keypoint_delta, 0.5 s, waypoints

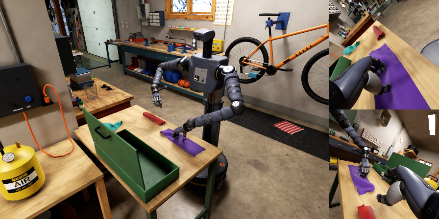R -54 758 1520, 23 78 -58, -3 -59 -81, 46, tips 15 17 124, 21 77 125, 4 78 125, -13 78 122, -27 80 110. L 99 902 1239, -3 100 4, 66 5 -75, 43, tips 15 -20 124, 21 -78 125, 4 -77 125, -13 -74 122, -27 -76 109. Base. Camera 926, -1 46 89, 100 2 0

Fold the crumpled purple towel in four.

R500500500501498496501503504t500501500i500499500m500499500r500500500l500500500 L500511500497500504503500497t500500500i500502500m500503500r500505500l500503500 B500500500
